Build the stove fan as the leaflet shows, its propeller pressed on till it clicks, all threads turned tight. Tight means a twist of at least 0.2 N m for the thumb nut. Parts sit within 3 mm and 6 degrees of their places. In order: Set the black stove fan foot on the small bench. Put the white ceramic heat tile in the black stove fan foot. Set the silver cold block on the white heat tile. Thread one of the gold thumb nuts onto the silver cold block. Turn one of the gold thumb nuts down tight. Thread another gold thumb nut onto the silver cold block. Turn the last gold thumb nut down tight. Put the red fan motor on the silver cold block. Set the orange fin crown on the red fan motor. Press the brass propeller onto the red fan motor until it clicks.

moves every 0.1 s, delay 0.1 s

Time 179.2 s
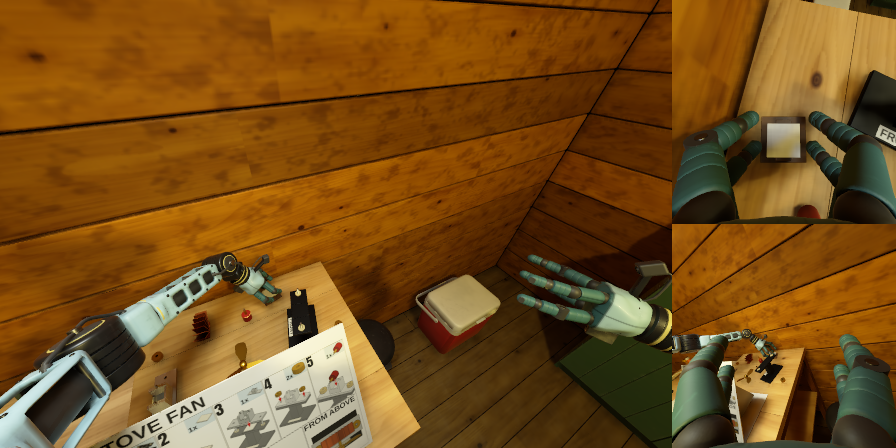C538 R588584318424507565563537569112t519434631i519566631m481566631r481434631e601608217 L444668375539587531562500422036t519527630i519475630m481475630r481526630e413591287

Lm500491502r500508501
Lm500491502r500508501
Lm500496500r500503500
Lm500499500
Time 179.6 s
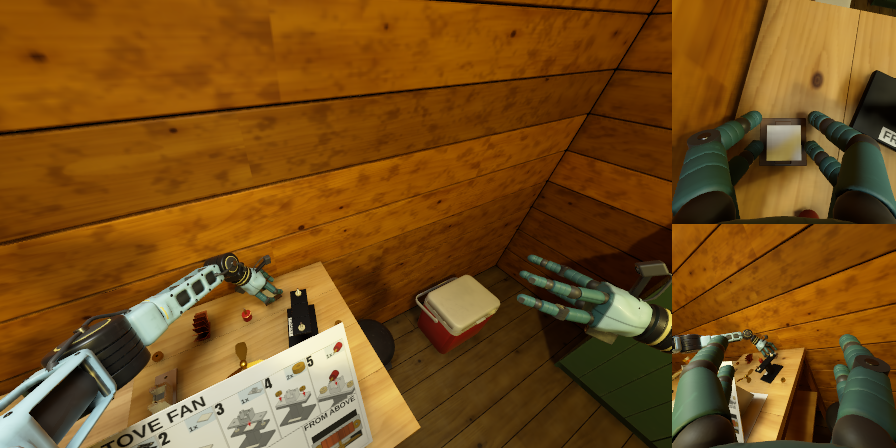C538 R588584318424507565563537569112t519434631i519566631m481566631r481434631e601608217 L445669375539587531562500422049t519533631i519468631m481467632r481533631e413591287

Lt500495500i500505500m500505500r500495500
Lm500505500
Lt500495500i500506500m500505500r500495500
Lt500495500i500505500m500506500r500495500
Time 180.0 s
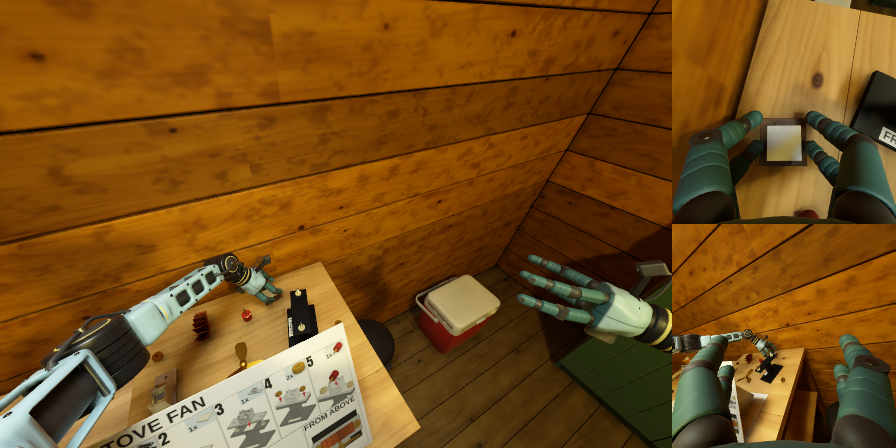C538 R588584318424507565563537569112t519434631i519566631m481566631r481434631e601608217 L445669375539587531562500422041t519529631i519472631m481470631r481530631e413591288

Lt500497499i500505499m500505499r500495499
Lt500487496i500520494m500520494r500480494
Lt500495499i500508498m500509498r500492498
Lt500488497i500518494m500521494r500479494
